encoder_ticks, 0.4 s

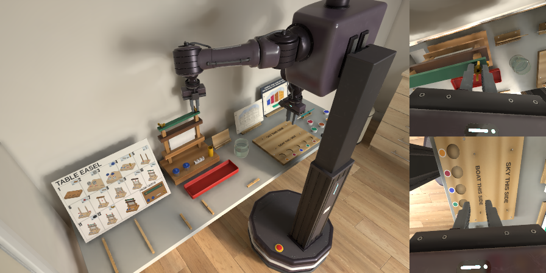R joints 73 13 -131 119 -57 -35 -79, 193 -72 932, 0 -2 -100, 100 0 0, 28. L joints 92 64 -110 99 -71 -3 104, 455 352 1063, 1 0 -100, -34 -94 -1, 14. Torso joints 943. Base. Camera -463 873 1797, 64 -39 -66, -57 -82 -7
2882,2199,555,3399,1403,1652,1154,28,3090,2781,793,3170,1241,2018,3228,14,943,0,0,2048

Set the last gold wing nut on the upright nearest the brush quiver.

2882,2199,554,3398,1405,1652,1152,28,3137,2769,727,3171,1267,2037,2684,0,944,0,0,2048
